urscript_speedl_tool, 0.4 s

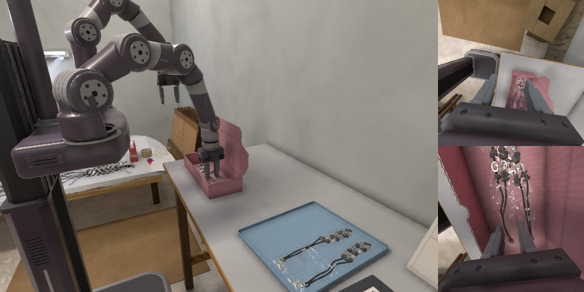R -45 465 929, 0 100 0, 92 0 40, 30. L -238 191 1175, -1 100 -1, 92 1 39, 58. Base. Camera 503, -1 34 94, 100 3 0

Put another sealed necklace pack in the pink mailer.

speedl(in_tool([-0.036, -0.015, -0.094, 0.01, 0.00, 0.00]), a=5) # right
rq_move(141) # right
speedl(in_tool([0.000, 0.001, 0.001, 0.00, 0.00, 0.00]), a=5) # left
rq_move(97) # left
set_base([0.000, 0.000, 0.000])
